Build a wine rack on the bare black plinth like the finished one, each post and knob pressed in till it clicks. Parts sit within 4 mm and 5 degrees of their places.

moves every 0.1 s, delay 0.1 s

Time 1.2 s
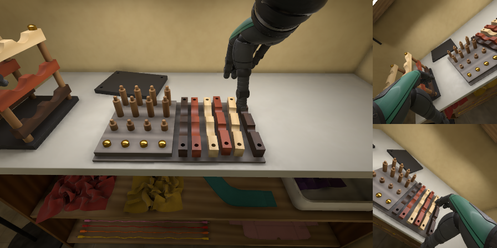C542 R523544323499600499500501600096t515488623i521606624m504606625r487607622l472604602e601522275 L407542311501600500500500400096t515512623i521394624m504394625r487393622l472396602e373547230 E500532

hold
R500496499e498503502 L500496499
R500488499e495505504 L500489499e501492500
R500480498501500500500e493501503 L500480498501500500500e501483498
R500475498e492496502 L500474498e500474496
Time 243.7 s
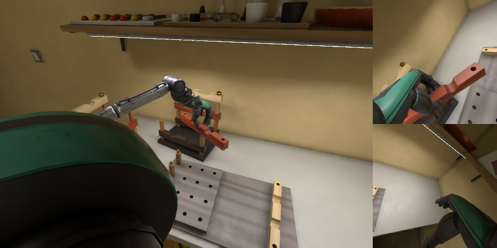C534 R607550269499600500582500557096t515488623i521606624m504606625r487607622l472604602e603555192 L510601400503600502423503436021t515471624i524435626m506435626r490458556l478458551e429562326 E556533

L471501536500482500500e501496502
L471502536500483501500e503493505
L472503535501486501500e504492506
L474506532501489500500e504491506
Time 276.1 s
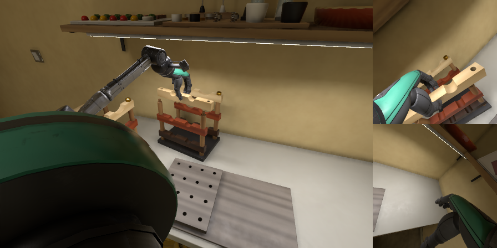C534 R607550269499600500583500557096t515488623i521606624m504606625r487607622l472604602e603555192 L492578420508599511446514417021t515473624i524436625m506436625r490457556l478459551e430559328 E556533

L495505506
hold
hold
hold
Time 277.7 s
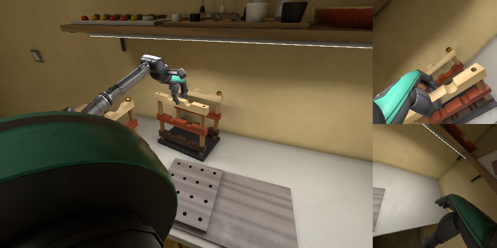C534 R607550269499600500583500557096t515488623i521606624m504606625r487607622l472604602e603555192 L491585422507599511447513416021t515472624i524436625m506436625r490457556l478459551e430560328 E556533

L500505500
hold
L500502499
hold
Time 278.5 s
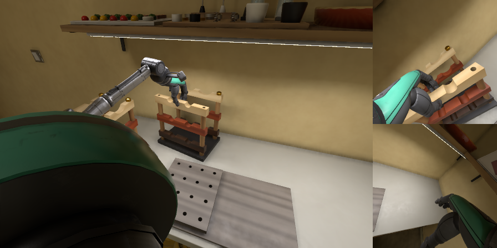C534 R607550269499600500583500556096t515488623i521606624m504606625r487607622l472604602e603555192 L491587422507599511447513416021t515472624i524436625m506436625r490457556l478459551e430561328 E556533

L500500500t501500500i500501500m500501500
L500490500t500501500i500499500m500499500
L500480497500501500500t500501500i500498500m500498500
L499478481500503500500t500501500i500497500m500497500
L497485464499506501500t500504500i500494500m500494500r500501502l500501501
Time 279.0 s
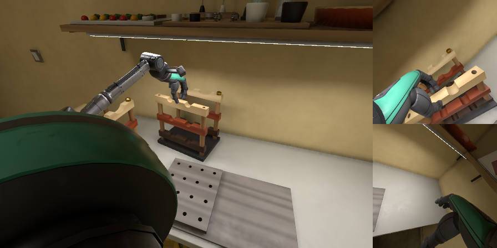C534 R607550269499600500583500556096t515488623i521606624m504606625r487607622l472604602e603555192 L491582420507599511446513417025t515474624i524435625m506435626r490457556l478459551e430560328 E556533

L495498454499508502500t500510500i500489500m500489500r500501504l500501503
L494511451499509502500t500511500i500488500m500488500r500503504l501502506e487530473
L494524453498509502500t500507500r500501505e487529469
L495533456498509502500l500500503e489528467
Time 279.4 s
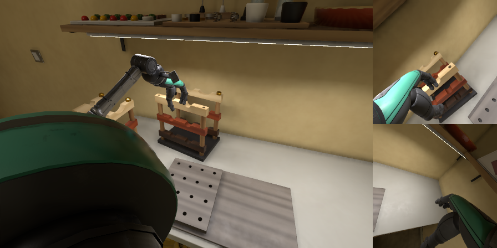C534 R607550269499600500583500557096t515488623i521606624m504606625r487607622l472604602e603555192 L489583401507599509436511424047t515484624i524423625m506423626r490460560l479461555e426571319 E556533

L496536458498509502500r500500502l500500503e490525465
L496537458498508502500r500500502l500500502e490522463
L496536458498508501500r500500502
L496536458498509501500r500500502l500500501
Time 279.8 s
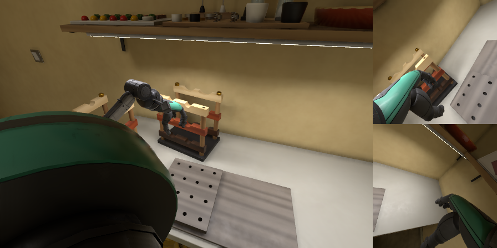C534 R607550269499600500582500557096t515488623i521606624m504606625r487607622l472604602e603555192 L488599382505600506427508432050t515485624i524421625m506420626r490460563l478461558e421583304 E556533

L497536459498509502500r500500502
L497536459498509502500
L496536459498509501500
L496536459499508501500r500500501
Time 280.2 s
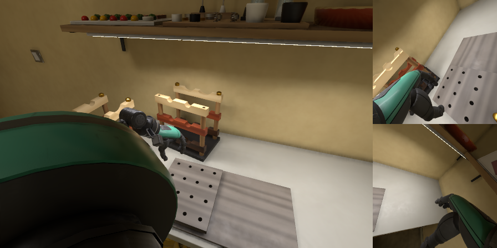C534 R607550269499600500583500557096t515488623i521606624m504606625r487607622l472604602e603555192 L486615364504600504418505442050t515485624i524421625m506420626r490460565l478461559e418589286 E556533

L497536459499508502500
L497535460498509502500
L497533462498508501500
L497530466499507501500
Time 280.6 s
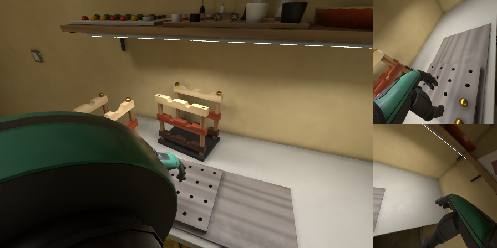C534 R607550269499600500583500556096t515488623i521606624m504606625r487607622l472604602e603555192 L485630346502600502412502453050t515485624i524421625m506420626r490460566l478461559e415589268 E556533

L497524476499505501500
L498518486499503500500
L499510494
hold
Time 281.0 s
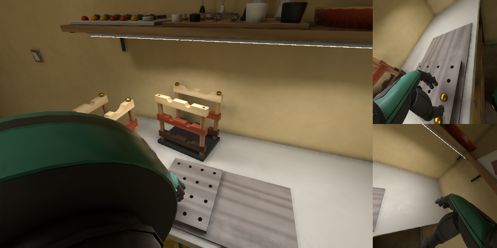C534 R607550269499600500583500557096t515488623i521606624m504606625r487607622l472604602e603555192 L484640336501600501409502459050t515485624i524421625m506420626r490460566l478461559e415587259 E556533

hold
hold
L500508499499500500500t500494500i500506500m500506499
L500515498t500489500i500511500m500512499
L500515499t500495500i500506500m500506500
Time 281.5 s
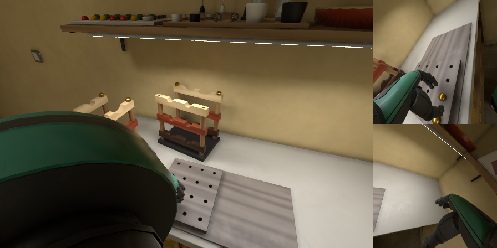C534 R607550269499600500583500557096t515488623i521606624m504606625r487607622l472604602e603555192 L484642336501600500409501459048t515484624i524422625m506422626r490460566l478461559e415587258 E556533

L500511500500500499500t501495500m500502500r500500499
L500506500t500501500i500502500m500501500r499500500
Lt500497500i500505500m500505500
Lt500496500
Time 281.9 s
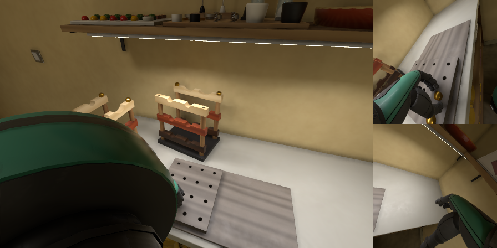C534 R607550269499600500583500557096t515488623i521606624m504606625r487607622l472604602e603555192 L484646336502600500409502459035t515478624i524429625m506429625r490460566l478461559e416588258 E556533

Lm500503500
Lt501499500r501500500
Lt501494499i500503499m500503499r501500499
L500501500t501489498i499506499m500505499r500500497l501500498
Lt502482496i499508498m500508497
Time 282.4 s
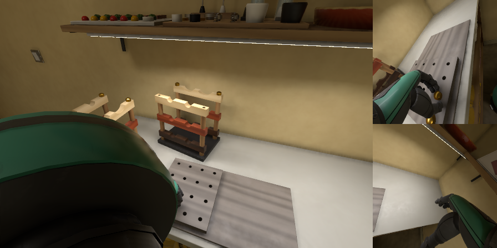C534 R607550269499600500583500557096t515488623i521606624m504606625r487607622l472604602e603555192 L484646336502600500409502459028t515477624i524434625m506434625r490460566l478461559e416588258 E556533

Lt501485496i499507498r500500497l501499497
Lt501488497i499507498m500506498r500500497
Li499508498l501499498
L500497500r500500497l500500498
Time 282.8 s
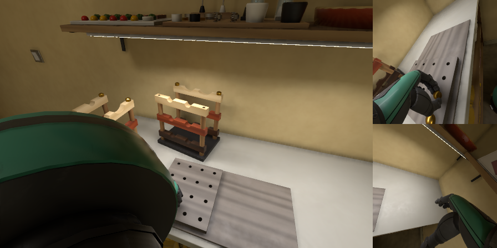C534 R607550269499600500583500556096t515488623i521606624m504606625r487607622l472604602e603555192 L484646336502600500409502459016t516468623i523438625m506438624r490460562l479460556e416588258 E556533

L500492500t501488497i499508498m500506498l500500498
L500487501t501487496i499508498m500507498r500499497l500500498
L500482501
L499477506500498500500t501486496i499509498m499507498r500499498l500499498
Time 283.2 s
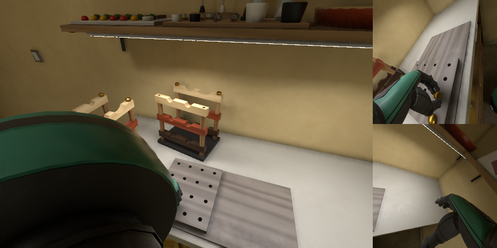C534 R607550269499600500583500557096t515488623i521606624m504606625r487607622l472604602e603555192 L484643336502600500409502459015t515469623i524439625m507439624r490460559l479460554e415587258 E556533

L497474520501495500500
L495472534501492499500
L493470541501490498500r499499499l500499499
L492469543502490498500
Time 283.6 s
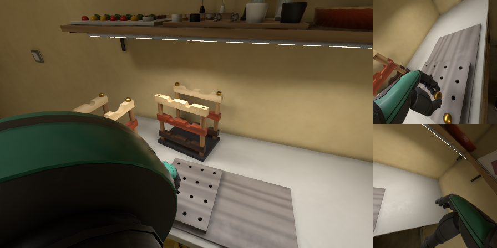C534 R607550269499600500583500557096t515488623i521606624m504606625r487607622l472604602e603555192 L483632344503600501412503453015t515469623i524439625m506440625r490459557l478459552e414587264 E556533

L492469544502490499500
L492468544502489499500
L493468543502489499500
L493469543503490499500
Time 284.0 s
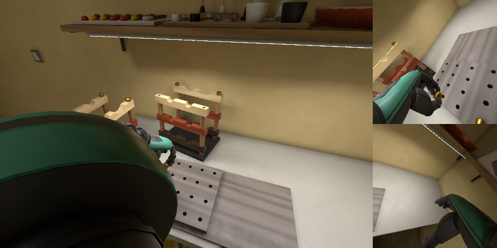C534 R607550269499600500582500557096t515488623i521606624m504606625r487607622l472604602e603555192 L479619364505600504421506439015t515469623i524439625m506440625r490458556l478458551e416588278 E556533

L492469544503490499500
L492469544502489498500
L493469543502489498500
L493469543503489499500
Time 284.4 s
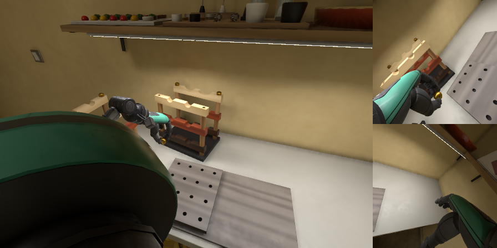C534 R607550269499600500583500557096t515488623i521606624m504606625r487607622l472604602e603555192 L476605383506600507431509428015t515469623i524439625m506440625r490458556l478458551e418586293 E556533

L493469543503489499500
L493468543503490498500
L493468544502490498500
L493470544502489499500e507473531
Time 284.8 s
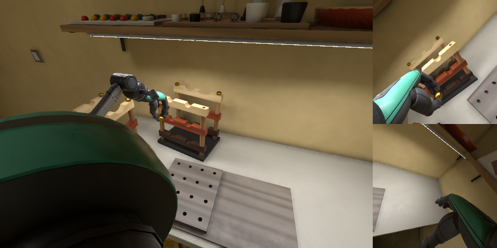C534 R607550269499600500583500556096t515488623i521606624m504606625r487607622l472604602e603555192 L472592403507599511444513418015t515469623i524439625m506440625r490458556l478458551e421579308 E556533

L493473545503490499500e507470529
L493478546503491499500
L494484546502492499500
L494492541502493499500
